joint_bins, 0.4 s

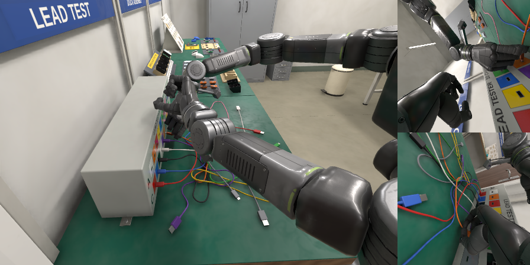R joints 86 48 -90 69 122 -48 -96, 636 -258 22, 47 1 -88, -2 100 0, 0, tips 18 45 107, 19 57 109, 7 45 65, -10 42 58, -22 41 52. L joints 88 8 -95 68 -107 -17 111, 656 -186 207, 89 -46 2, 45 86 -22, 10, tips 18 -29 106, 17 -65 108, 6 -43 74, -10 -41 66, -22 -39 60. Torso joints 220. Base. Camera 572 330 431, -3 -83 -56, -100 5 -2

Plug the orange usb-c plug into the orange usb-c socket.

126 125 132 120 132 122 117 0 127 127 128 127 129 128 128 128 129 128 127 129 128 128 129 128 128 128 128 128 128 128 25 128 128 128 128 128 128 128 128 128 128 128 128 128 128 128 128 128 128 128
